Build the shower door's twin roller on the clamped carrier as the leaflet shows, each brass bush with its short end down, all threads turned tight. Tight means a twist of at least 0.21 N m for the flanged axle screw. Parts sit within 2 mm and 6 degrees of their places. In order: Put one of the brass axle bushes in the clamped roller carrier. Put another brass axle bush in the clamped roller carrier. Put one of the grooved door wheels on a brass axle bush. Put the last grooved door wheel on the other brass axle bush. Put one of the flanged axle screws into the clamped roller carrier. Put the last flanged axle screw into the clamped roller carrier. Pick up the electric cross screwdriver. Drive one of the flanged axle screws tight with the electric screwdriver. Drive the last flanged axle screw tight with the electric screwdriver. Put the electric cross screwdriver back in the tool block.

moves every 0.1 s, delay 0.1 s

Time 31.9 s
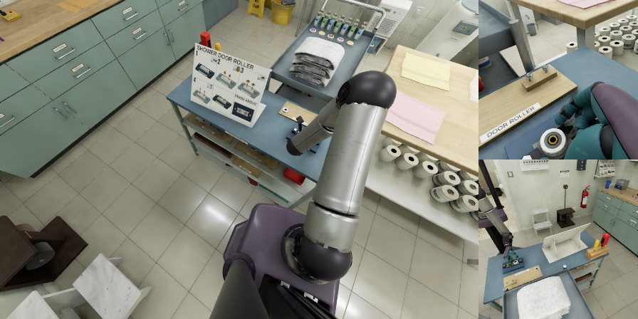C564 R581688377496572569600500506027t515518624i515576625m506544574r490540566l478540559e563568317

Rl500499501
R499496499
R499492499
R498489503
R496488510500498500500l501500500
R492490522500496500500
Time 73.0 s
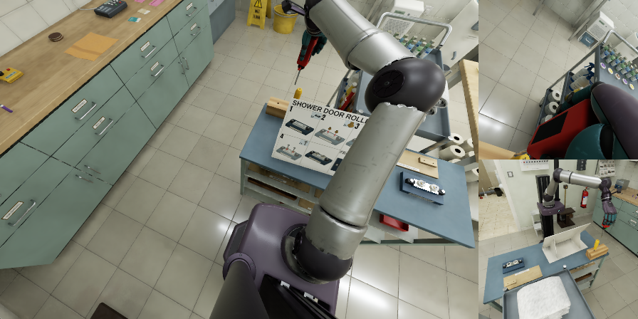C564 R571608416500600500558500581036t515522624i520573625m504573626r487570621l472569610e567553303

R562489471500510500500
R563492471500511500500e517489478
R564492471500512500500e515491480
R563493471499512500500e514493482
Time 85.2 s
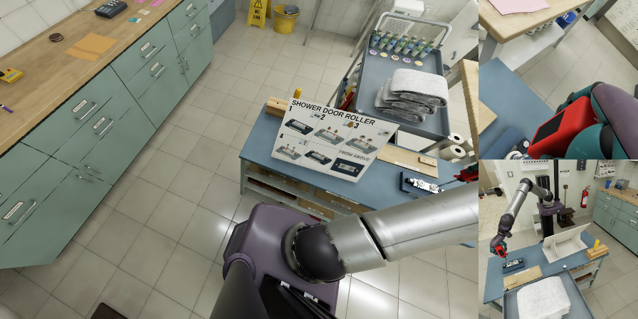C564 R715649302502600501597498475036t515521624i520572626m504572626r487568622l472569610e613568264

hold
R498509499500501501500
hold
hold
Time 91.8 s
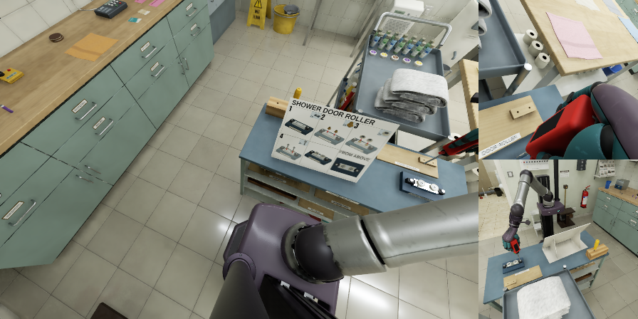C564 R693634327501600502597499522036t520522624i521573625m504572625r487567621l472569610e604554260

R453476546500491500500
R452476546500491500500
R452477546501491500500t500528491m501491497r501498500
R452478545501490500500
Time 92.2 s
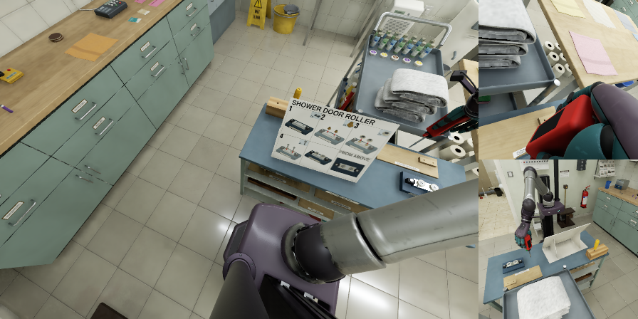C564 R678627344501600503595499532036t520522624i521573625m504572625r487567621l472569610e598550265

R451479544501490501500
R451479544500490501500e486495516
R450479544500490501500
R449480543500489500500
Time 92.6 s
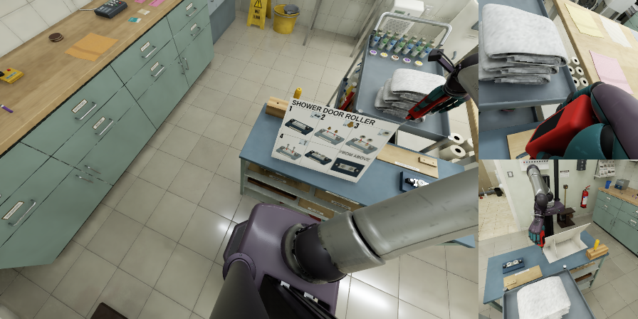C564 R662620360500600503590499543036t520522624i521573625m504572625r488567622l472569610e593548271

R448481542500489500500
R448481542501489500500t501528491m500491497r500497499
R447482541501490500500
R446484540501490501500
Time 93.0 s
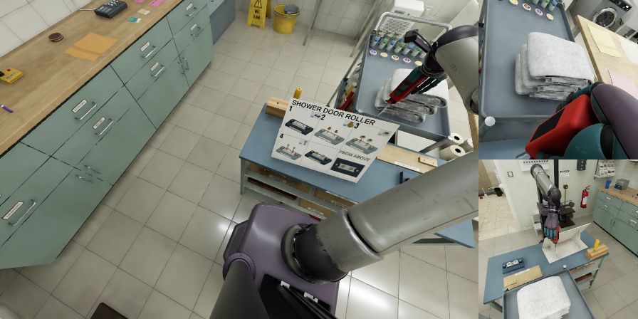C564 R645614376499600503584499554036t521522624i521573625m504572625r488567622l472569610e590548276

R445485539501489501500e487503522
R444487538500489501500
R443488537500489500500
R442490535501489500500
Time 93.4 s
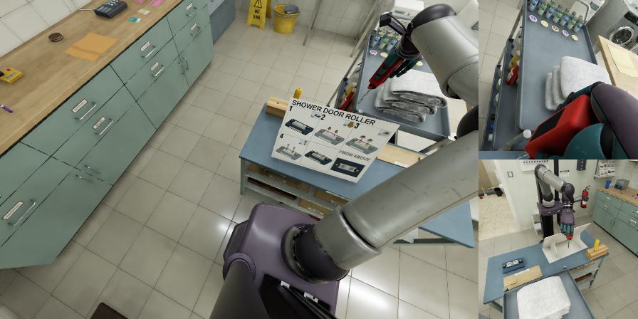C564 R627610390498600503577499564036t521522624i521573625m504572625r487567621l472569610e586549284

R441491533501490500500
R440493531501490500500
R438495530501490500500
R438497528500490500500e481507524
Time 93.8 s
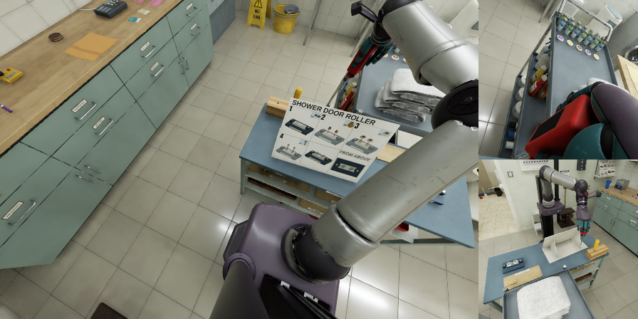C564 R607607403498600504568499573036t521522624i521573625m504572625r487567621l472569610e581551291

R437498527500490501500e479508525
R437498526500490501500
R437500526501491501500t502528491
R438501526501491500500
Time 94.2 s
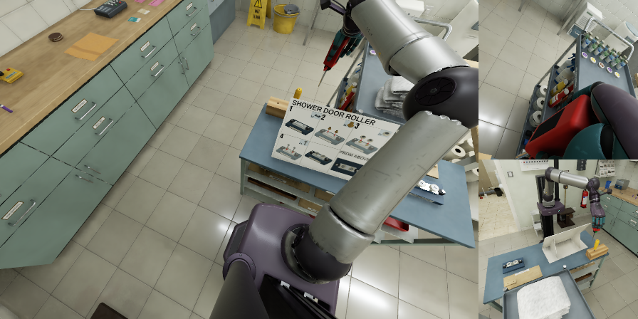C564 R586607413497600503559500581036t521522624i521573625m504572625r487567621l472569610e574553299

R440508526501491500500
R444520523501491500500
R452535520501492500500
R462547515501493500500
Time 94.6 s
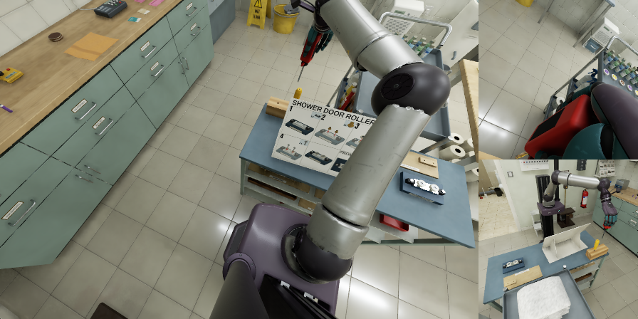C564 R566612423496600504550499587035t522522624i521573625m504572625r488566621l472569610e568559308

R474554510500493501500e493520518
R484554506500494501500
R491547503501495501500
R495538500501496500500
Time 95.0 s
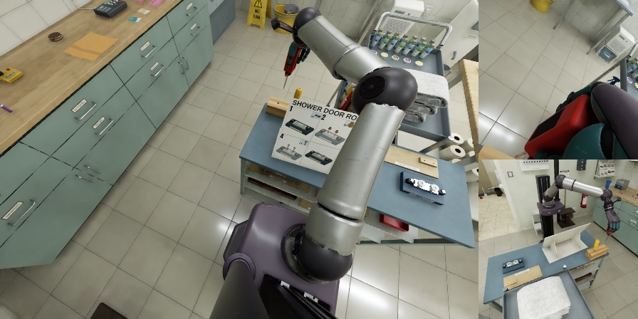C564 R557630427496600503543499590035t522522624i521573625m504572625r488566621l472569610e567565313

R498529499
R500522498500498500500
R501515499
R501508498
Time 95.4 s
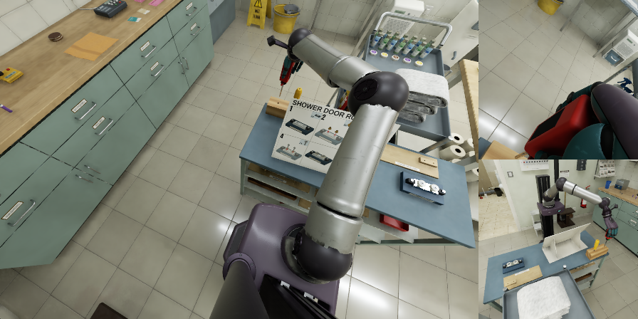C564 R556641428496600503540499592035t522522624i521573625m504572625r488566621l472569610e568568315

hold
hold
hold
hold
